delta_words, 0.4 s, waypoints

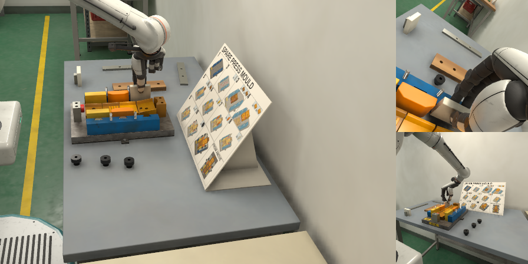R -155 646 1352, -4 99 11, -16 -12 98, 10, tips 21 51 176, 33 81 178, 9 83 176, -14 60 80, -31 59 72. Base. Camera 750, 3 52 85, 100 -6 0

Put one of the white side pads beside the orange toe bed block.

R down 18 tipaway 0 close 10t503518494i499489496m499490495r500500500l501500500
